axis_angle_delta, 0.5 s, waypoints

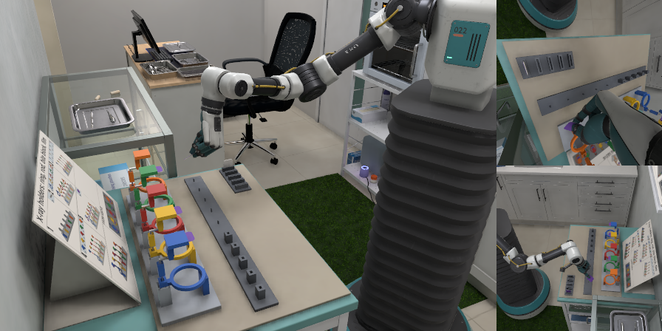R 492 -561 135, 35 -62 -70, 10 77 -63, 0, tips 15 39 124, 18 51 125, 7 45 63, -10 43 56, -22 42 51. Base. Camera 1257 236 686, -69 -54 -48, -61 79 -1

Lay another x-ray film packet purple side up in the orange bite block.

position: 3.9 -0.9 1.6; rotation: -0.79 -0.21 0.57 22.8; thumb: 0.3 1.2 -0.4; index: 0.1 -1.2 -0.5; middle: 0.0 -0.1 0.0; ring: 0.0 -0.1 0.1; little: 0.0 0.0 0.0
base: 0.0 0.0 0.0
